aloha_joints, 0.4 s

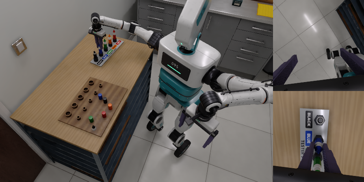R joints -43 66 70 81 -112 110 131, 207 -706 101, 0 0 -100, 26 -97 0, 24. L joints -17 130 35 103 130 -93 32, 388 327 308, 0 0 -100, 0 -100 0, 128. Torso joints 382. Base. Camera 865 448 1129, -43 -46 -78, -74 67 1
[-0.297, 2.264, 0.619, 1.791, 2.262, -1.621, 0.559, 1.00, -0.750, 1.153, 1.225, 1.414, -1.962, 1.922, 2.294, 0.19, 0.382, 0.000, 0.000, 0.000]

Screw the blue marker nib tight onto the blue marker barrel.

[-0.297, 2.264, 0.619, 1.791, 2.263, -1.621, 0.559, 1.00, -0.672, 1.140, 1.192, 1.415, -2.008, 1.953, 2.872, 0.31, 0.382, 0.000, 0.000, 0.000]
